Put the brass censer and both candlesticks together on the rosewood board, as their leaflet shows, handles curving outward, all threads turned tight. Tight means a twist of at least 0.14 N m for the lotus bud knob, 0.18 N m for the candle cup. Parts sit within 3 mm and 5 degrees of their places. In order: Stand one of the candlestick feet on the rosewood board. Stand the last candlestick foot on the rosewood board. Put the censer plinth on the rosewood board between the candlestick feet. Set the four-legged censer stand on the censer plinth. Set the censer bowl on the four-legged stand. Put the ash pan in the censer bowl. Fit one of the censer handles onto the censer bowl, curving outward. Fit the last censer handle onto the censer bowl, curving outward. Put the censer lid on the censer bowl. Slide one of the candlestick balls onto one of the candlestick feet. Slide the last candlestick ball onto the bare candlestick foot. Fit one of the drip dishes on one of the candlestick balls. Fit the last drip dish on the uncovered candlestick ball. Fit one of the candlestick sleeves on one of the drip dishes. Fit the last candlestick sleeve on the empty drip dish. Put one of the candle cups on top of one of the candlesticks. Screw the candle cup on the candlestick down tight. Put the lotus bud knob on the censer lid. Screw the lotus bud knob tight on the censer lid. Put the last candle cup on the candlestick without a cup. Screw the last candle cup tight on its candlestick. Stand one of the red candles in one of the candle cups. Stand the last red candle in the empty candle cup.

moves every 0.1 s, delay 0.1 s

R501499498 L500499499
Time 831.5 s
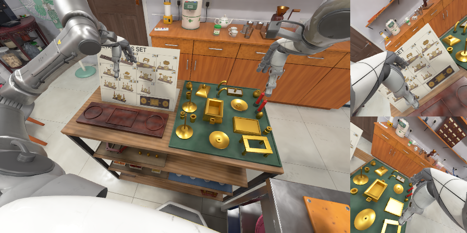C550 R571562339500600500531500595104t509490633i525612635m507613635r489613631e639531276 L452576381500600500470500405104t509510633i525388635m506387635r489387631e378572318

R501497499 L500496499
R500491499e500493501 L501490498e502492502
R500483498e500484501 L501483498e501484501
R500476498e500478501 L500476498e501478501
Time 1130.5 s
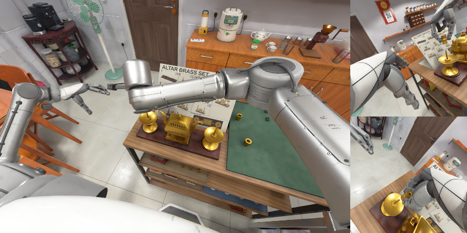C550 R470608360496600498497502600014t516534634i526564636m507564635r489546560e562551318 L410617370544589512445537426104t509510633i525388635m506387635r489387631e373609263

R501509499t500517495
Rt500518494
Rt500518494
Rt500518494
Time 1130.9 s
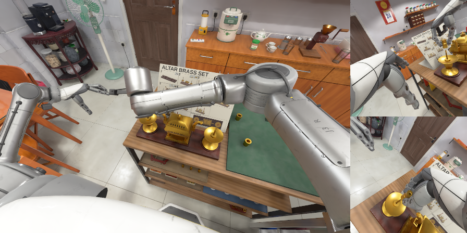C550 R469612360496600499497501600014t516534634i526564636m506564635r489546560e561554318 L410617370544589512445538426104t509510633i525388635m506387635r489387631e373609263

Rt500517495
Rt499517495
R501499498t499517495
Rt499517494
Rt499517494
Rt499517494
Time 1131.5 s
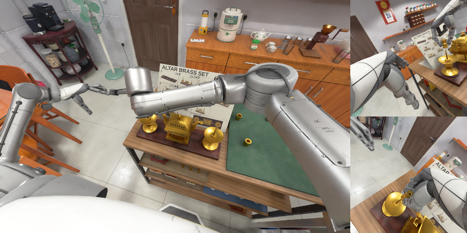C550 R469612360496600499497501600014t516533634i526564636m506564635r489546560e561554318 L410617370544589512445538426104t509510633i525388635m506387635r489387631e373609263

R501501499500500499500t499517495
R500504499500500498500t499517495
R500506498500499497500t499517495
R500506498499499497500t499517495
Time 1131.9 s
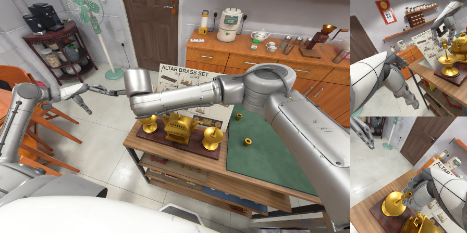C550 R469614360498600498497502600014t516533634i526564636m506563635r489546560e560555318 L410617370544589512445537426104t509510633i525388635m506387635r489387631e373609263

R500505498t499517495
R500505498t499517495
R501505499t499517495
R501506499t499517495
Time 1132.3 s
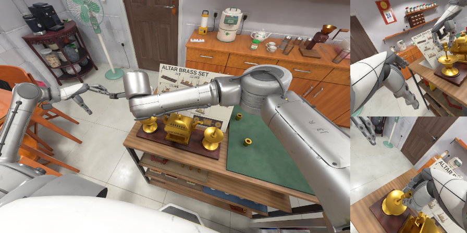C550 R469617360500600497496503600014t516533634i526564636m506563635r489546560e559556318 L410617370544589512445537426104t509510633i525388635m506387635r489387631e373609263

R501510498t499517495
R501516498t499517495
R501519499t499517495e497511498
R501518499t498517495e497510498
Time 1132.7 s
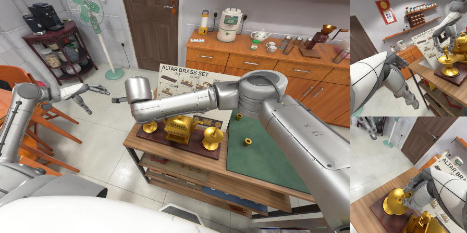C550 R469622360500600497496503600014t516533634i526564636m506563635r489546560e558559317 L410617370544589512445537426104t509510633i525388635m506387635r489387631e373609263

R501515498t498517495e495507499
R501510498t498518495e496506499
R501505499t498517495
R501503499t498518495
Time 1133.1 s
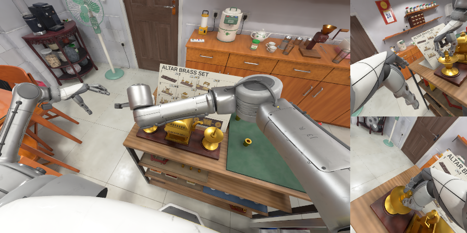C550 R469628360500600497496503600014t516533634i526564636m506563635r489546560e558562317 L410617370544589512445537426104t509510633i525388635m506387635r489387631e373609263

Rt498515496i498491497m500495498
R501501498t498513496m500496499
Rt498515495m500496498
Rt498517495i499490497m500495498
Rt498518494i499490496
Rt498518495
Rt498518495
Rt499509498i499495499m500497499
Rt500499500i500500501m500499500
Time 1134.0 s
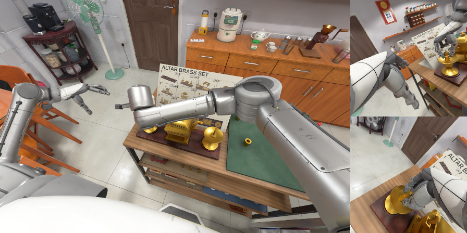C550 R469629360500600498496502600014t516533634i526563635m507563635r489546560e558563317 L410617370544589512445538426104t509510633i525388635m506387635r489387631e373609263

Rm500501500
Rt500499500i500501500
Rm500502500
Rt500499500i500501499m500502500
Rt499496499i499505499m500505500
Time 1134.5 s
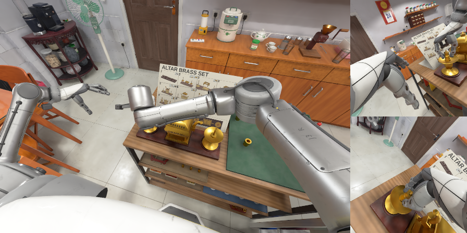C550 R469629360500600497496503600018t515531635i527565636m507565635r489546560e558563317 L410617370544589512445537426104t509510633i525388635m506387635r489387631e373609263

Rt499494499i499509499m500508500r500498505
Rt499496500r500499506
Rt500499500i500504500r500499506
R501495499t500502500r500499506
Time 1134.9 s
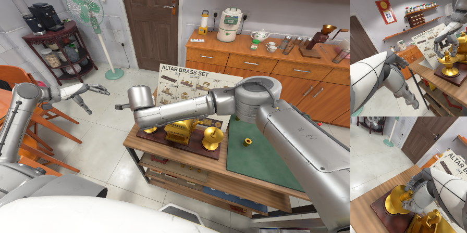C550 R469629360500600497496503600030t515526634i526573635m507572635r489545564e558563317 L410617370544589512445537426104t509510633i525388635m506387635r489387631e373609263

R501489499
R501482498r500499503
R500475498
R500474499r500500501
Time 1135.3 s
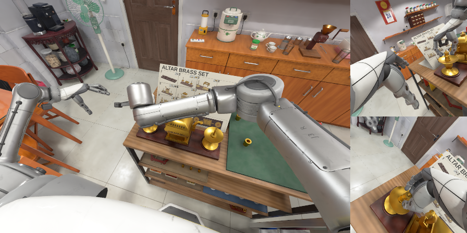C550 R469625360500600497496503600030t515528634i526574635m507573635r489544570e558561317 L410617370544589512445537426104t509510633i525388635m506387635r489387631e373609263

R501480499
R501487499
R501492499e497493501
hold
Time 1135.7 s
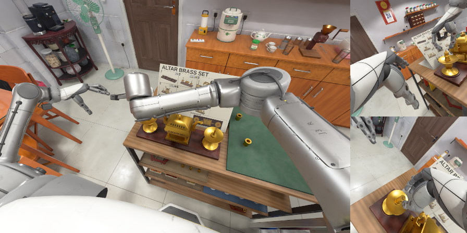C550 R469617360500600498496502600029t515528634i526574635m507573635r489544571e559557318 L410617370544589512445538426104t509510633i525388635m506387635r489387631e373609263

hold
hold
hold
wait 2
R502488498t499497500i500503500m500503500
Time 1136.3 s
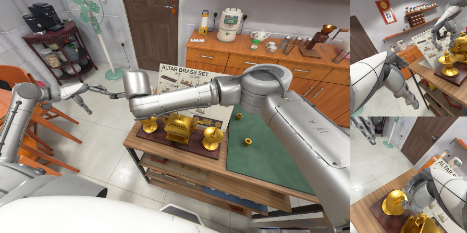C550 R469616360500600497496503600029t515528634i526574635m507573635r489544571e559555318 L410617370544589512445537426104t509510633i525388635m506387635r489387631e373609263

R505477497
R517470494m500503500
R532471491500501500500
R545480488e540487499
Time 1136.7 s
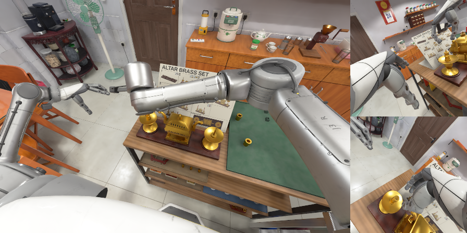C550 R474607359500600498496502600035t514525634i526577635m507576635r489544571e563551318 L410617370544589512445538426104t509510633i525388635m506387635r489387631e373609263

R552492486500501499500e547494495
R555499486500502499500e549497492
R555500486
R554500485
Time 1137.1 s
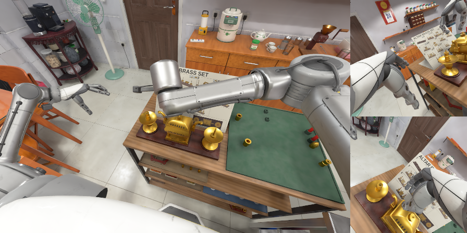C550 R495604354500600499498501600036t514525634i526577635m507577635r489544571e582548316 L410617370544589512445538426104t509510633i525388635m506387635r489387631e373609263

R554500485499501500500
R555500485499502500500e548499480
R555500485499502499500e548497476
R555500485e547496473
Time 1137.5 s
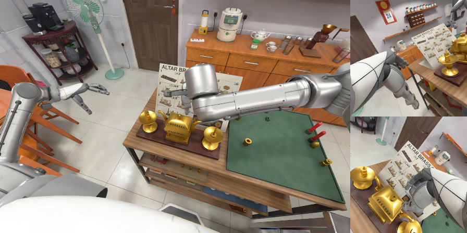C550 R517603348499600499500501600036t514525634i526577635m507577635r489544571e604548308 L410617370544589512445538426104t509510633i525388635m506387635r489387631e373609263

R555500485500501499500e546497470
R555501485500502500500e546498465
R555499486e544496463
R554500486499501499500e541494460
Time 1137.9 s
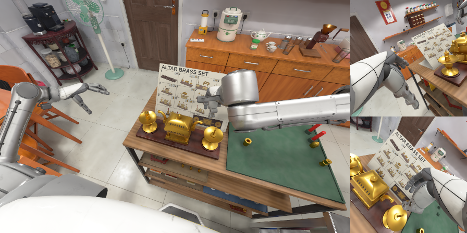C550 R540603342499600499502501600036t514525634i526577635m507577635r489544571e624547295 L410617370544589512445538426104t509510633i525388635m506387635r489387631e372609264

R554500485499501499500e538493456
R554500485500502500500e537492452
R554499486e533492449 Le500500502
R554500485500502500500e529490448
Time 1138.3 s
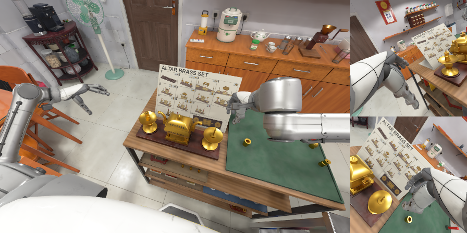C550 R563605336500600499504501600036t514525634i526577635m507577635r489544571e642546275 L410618370544589512445538426104t509510633i525388635m506387635r489387631e373610263

R554500485e525490446
R554498486e520486446
R554500486500501500500
R554499486500502500500
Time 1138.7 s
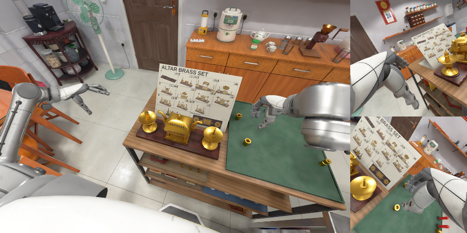C550 R586604331500600499505501600036t514525634i526577635m507577635r489544571e652540252 L410617370544589512445538426104t509510633i525388635m506387635r489387631e372609264

R554500485
R554500485500502499500
R554499486
R554499486500502500500
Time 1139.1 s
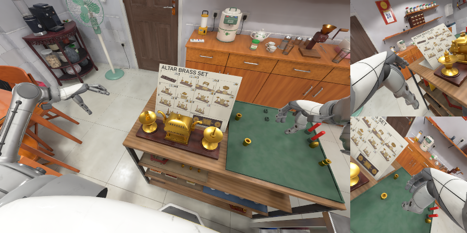C550 R611604325500600499508501600036t514525634i526577635m507577635r489544571e656532226 L410617370544589512445538426104t509510633i525388635m506387635r489387631e372609264

R554499486
R553499486501501500500
R553499486501501500500
R553499486500502499500
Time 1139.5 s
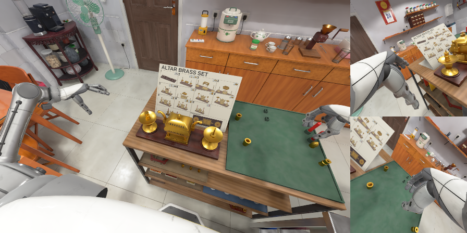C550 R631604319500600500509500600036t514525634i526577635m507577635r489544571e655528214 L410617370544589512445538426104t509510633i525388635m506387635r489387631e372609264

R554499486500502499500
R554500486
R553501485500502500500
R551506486
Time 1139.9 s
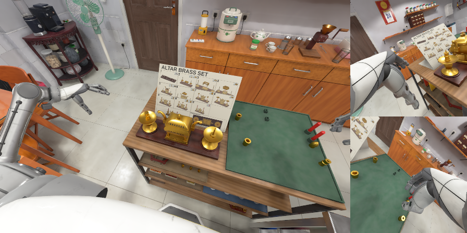C550 R654604314500600500511500599036t514525634i526577635m507577635r489544571e653524206 L410617370544589512445538426104t509510633i525388635m506387635r489387631e372609264

R546513487
R536522490500501499500
R524528493e503506508
R513533496
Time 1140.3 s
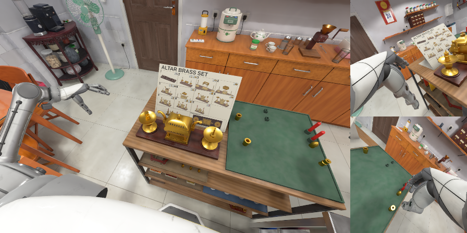C550 R672611309499600500513500599036t514525634i526577635m507577635r489544571e653524205 L409617370544589512445538426104t509510633i525388635m506387635r489387631e372609264

R506535498
R502538498
R500537499
R500536499
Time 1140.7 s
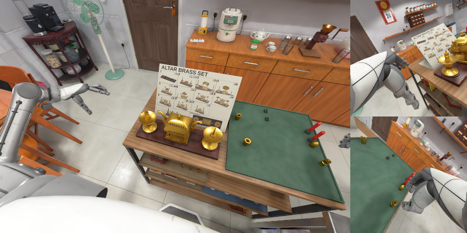C550 R675627309500600500513500599036t514525634i526577635m507577635r489544571e655529210 L410617370544589512445537426104t509510633i525388635m506387635r489387631e372609264

R499534499
R500527499
R500519499
R499511499
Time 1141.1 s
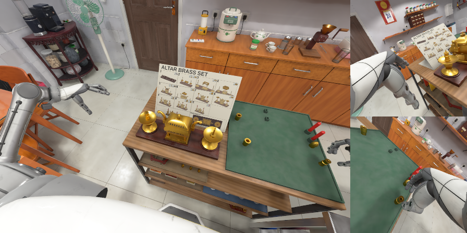C550 R674640309500600500513500599036t514525634i526577635m507577635r489544571e656538214 L409617370544589512444537426104t509510633i525388635m506387635r489387631e372609264

R500504499
hold
R499500499501500500500
hold
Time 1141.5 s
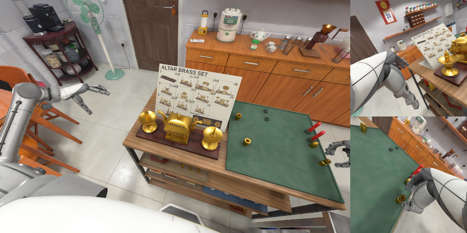C550 R675642309500600500513500599036t514525634i526577635m507577635r489544571e657540214 L409617370544589512445537426104t509510633i525388635m506387635r489387631e372609264

hold
hold
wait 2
R498498500
hold
